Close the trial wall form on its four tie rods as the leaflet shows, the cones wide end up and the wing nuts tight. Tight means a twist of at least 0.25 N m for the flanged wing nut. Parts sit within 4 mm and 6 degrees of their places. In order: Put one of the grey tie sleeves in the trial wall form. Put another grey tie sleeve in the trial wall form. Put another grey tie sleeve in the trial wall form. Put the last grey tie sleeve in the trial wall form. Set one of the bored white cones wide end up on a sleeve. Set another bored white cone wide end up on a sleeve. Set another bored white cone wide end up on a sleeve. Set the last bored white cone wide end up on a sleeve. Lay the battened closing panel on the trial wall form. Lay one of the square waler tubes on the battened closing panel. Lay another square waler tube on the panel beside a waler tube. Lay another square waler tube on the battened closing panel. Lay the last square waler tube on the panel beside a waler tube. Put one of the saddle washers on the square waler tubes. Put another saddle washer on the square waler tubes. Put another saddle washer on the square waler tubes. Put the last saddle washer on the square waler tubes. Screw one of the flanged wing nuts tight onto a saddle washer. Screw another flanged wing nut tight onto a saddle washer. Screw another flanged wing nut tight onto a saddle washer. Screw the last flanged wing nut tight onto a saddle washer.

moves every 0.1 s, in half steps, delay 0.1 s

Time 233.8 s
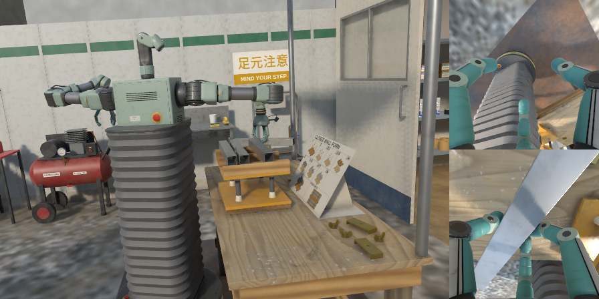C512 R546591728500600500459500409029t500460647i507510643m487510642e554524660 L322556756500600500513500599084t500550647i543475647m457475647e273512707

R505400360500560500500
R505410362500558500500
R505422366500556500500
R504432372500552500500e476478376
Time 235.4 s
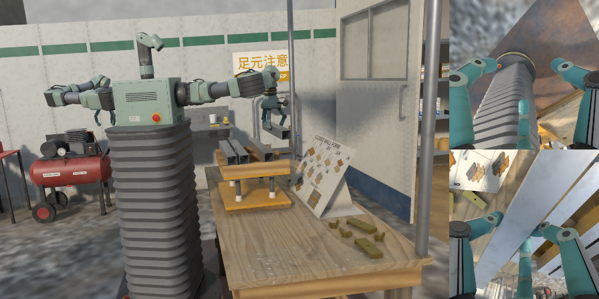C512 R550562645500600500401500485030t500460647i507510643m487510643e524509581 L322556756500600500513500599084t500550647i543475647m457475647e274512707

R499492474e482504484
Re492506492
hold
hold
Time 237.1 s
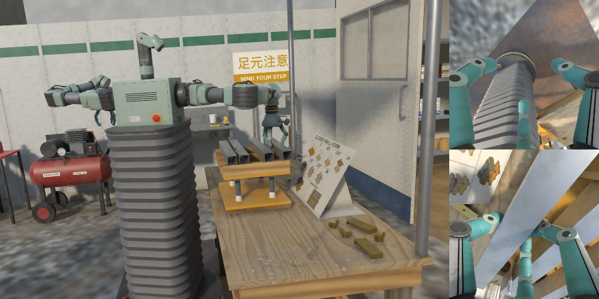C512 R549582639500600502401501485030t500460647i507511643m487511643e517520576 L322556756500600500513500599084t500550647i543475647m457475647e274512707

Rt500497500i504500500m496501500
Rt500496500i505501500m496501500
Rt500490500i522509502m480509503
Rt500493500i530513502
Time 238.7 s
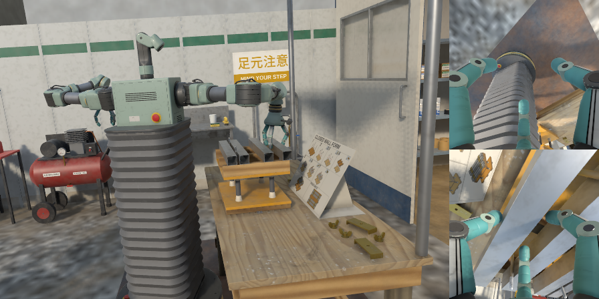C512 R550580639487599500402487487068t500458646i536521647m464521646e521518578 L321556756500600500513500599084t500550647i543475647m457475647e274512707

R498478502495502538500e541478539
R484486500496502522500e516492516
R474492497e500502500
R468494495t500502500e492504492
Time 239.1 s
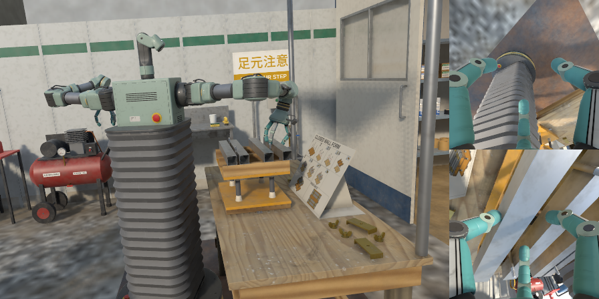C512 R549577640468595497406468489069t500456646i536521647m464521646e528513584 L322556756500600500513500599084t500550647i543475647m457475647e274512707

R464496493500500502500
R466498495t500505500
R468498495t500506500
Rt500507500
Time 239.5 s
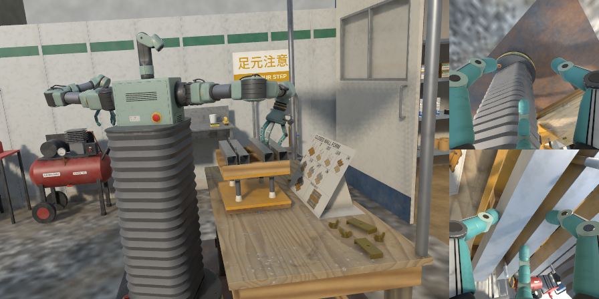C512 R545577639467594496406467489070t500454647i536521647m464521646e526514583 L322556756500600500513500599084t500550647i543475647m457475647e274512707

R484498496t500508499
hold
Rt500506499
Rt500506499
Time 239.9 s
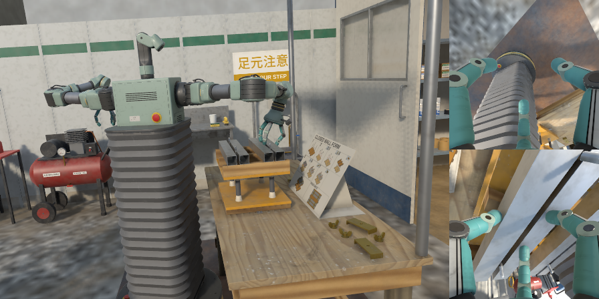C512 R543577639467594496406466489068t500457647i536521647m464521646e525514582 L322556756500600500513500599084t500550647i543475647m457475647e274512707

hold
hold
R506496498
R514490500500500498500
R514468500502500490500
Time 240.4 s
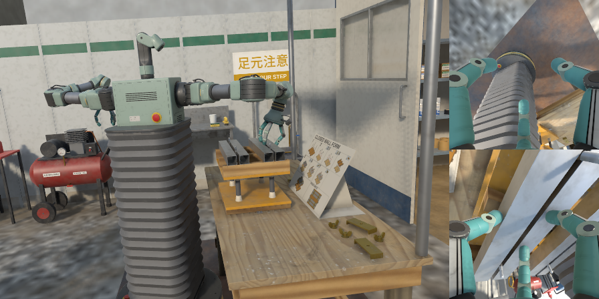C512 R543577639466594496407466489067t500458647i536521647m464521646e525514582 L322556756500600500513500599084t500550647i543475647m457475647e274512707

R512448506502498482500t500502500i501501500m499500500
R518444524502492480500t500496500e506480506
R533454547502482484500t500495500e533484531
R552478579504454488500e569482575
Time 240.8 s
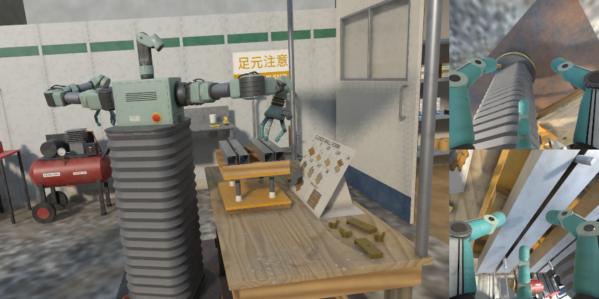C512 R545571640473596497405473488066t500462646i537521646m464521646e525511582 L321556756500600500513500599084t500550647i543475647m457475647e274512707

R570500603504426490500e590484604
R576520613504402490500e594484622
R574532613506388492500e584490622
R566540603506384492500e568502609
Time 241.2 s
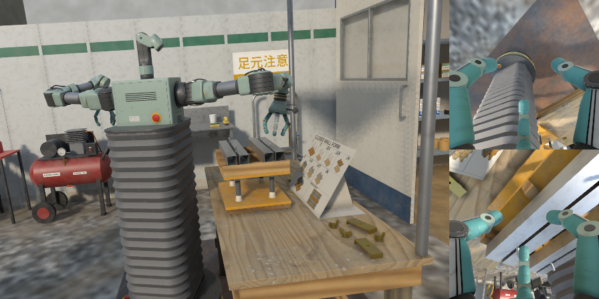C512 R555569653481598491412479458069t500458646i537522646m464521646e537509595 L321556756500600500513500599084t500550647i543475647m457475647e274512707

R558546591508384494500
R552550581510386494500
R549558575510384494500
R547566571510382496500
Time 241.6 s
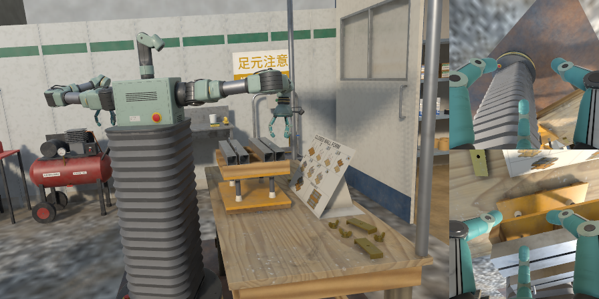C512 R565576669491599486452483414069t500458646i537522646m464521646e546509611 L322556756500600500513500599084t500550647i543475647m457475647e274512707

R545574567510380498500
R541580561512380500500
R537586555512380502500
R533594549512378504500
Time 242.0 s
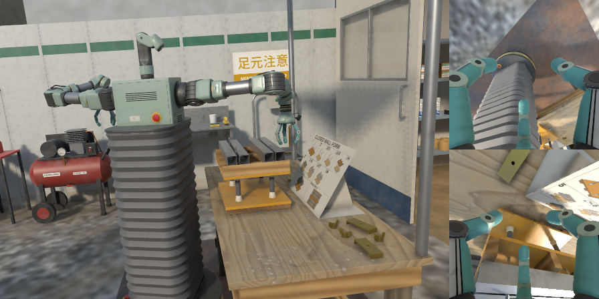C512 R573588680500599489512489401069t500458646i537522646m464521646e551511622 L322556756500600500513500599084t500550647i543475647m457475647e273512707

R529602543510378504500
R527614537508378506500
R523624532508380506500
R518630524506388506500
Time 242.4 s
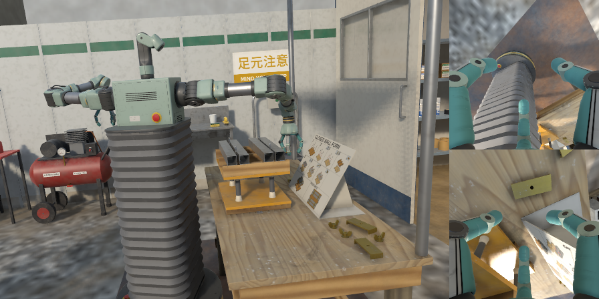C512 R578603688503600496570495429069t500458646i537522646m464521646e553515630 L322556756500600500513500599084t500550647i543475647m457475647e273512707

R512628516506400506500
R508608510504424504500
R504580504502450502500
R502548500502474500500
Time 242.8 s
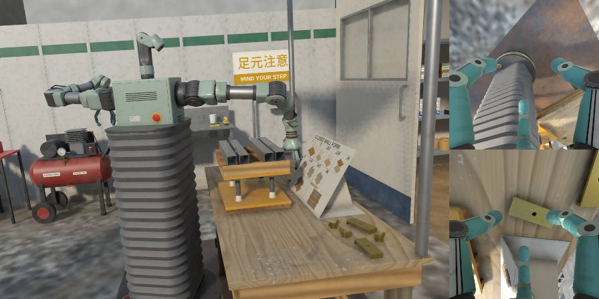C512 R581624691500600499597500477069t500458646i537522646m464521646e555523641 L322556756500600500513500599084t500550647i543475647m457475647e273512707

R500522498500488500500
R498506498
hold
hold
